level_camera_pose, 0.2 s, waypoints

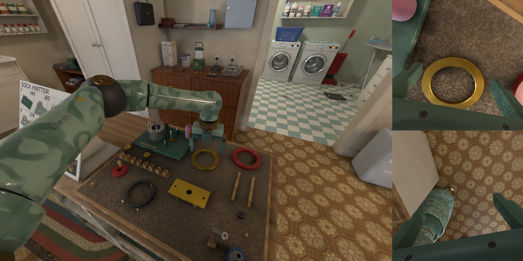R 447 236 23, 0 100 -1, 91 0 -41, 110. L 43 427 433, 0 100 0, 99 0 -17, 110. Base. Camera 469, 0 60 80, 100 0 0
R612559256500600499591500459110 L511607358500600500599500483110 B500500500

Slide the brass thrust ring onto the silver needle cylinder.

R612559256500600500591500459110 L510610358500600500599500483110
